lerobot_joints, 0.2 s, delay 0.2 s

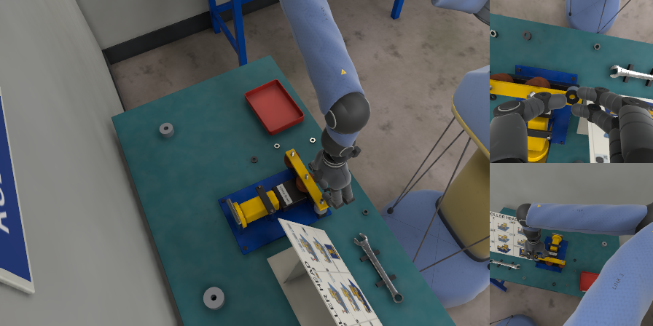R joints 109 29 -113 125 -70 5 85, 595 -74 142, 0 0 -100, -17 99 0, 11, tips 0 -19 159, 15 18 161, -15 11 160. Torso joints 751. Base. Camera 909 353 1182, -11 -50 -86, -93 35 -8
{"j1.pos": 108.7, "j2.pos": 28.6, "j3.pos": -112.7, "j4.pos": 125.1, "j5.pos": -69.9, "j6.pos": 5.4, "j7.pos": 84.7, "grip.pos": 7, "thumb_x.pos": 0.0, "thumb_y.pos": -19.0, "thumb_z.pos": 158.8, "index_x.pos": 15.2, "index_y.pos": 18.0, "index_z.pos": 160.8, "middle_x.pos": -15.2, "middle_y.pos": 10.9, "middle_z.pos": 160.4, "t1.pos": 750.6, "forward.pos": 0.0, "left.pos": 0.0, "turn_left.pos": 0.0}

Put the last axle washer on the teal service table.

{"j1.pos": 111.0, "j2.pos": 29.8, "j3.pos": -114.8, "j4.pos": 131.7, "j5.pos": -68.1, "j6.pos": 4.1, "j7.pos": 46.5, "grip.pos": 0, "thumb_x.pos": 0.0, "thumb_y.pos": -14.1, "thumb_z.pos": 155.9, "index_x.pos": 15.2, "index_y.pos": 11.9, "index_z.pos": 157.8, "middle_x.pos": -15.2, "middle_y.pos": 6.9, "middle_z.pos": 158.6, "t1.pos": 749.6, "forward.pos": 0.1, "left.pos": 0.1, "turn_left.pos": 0.0}
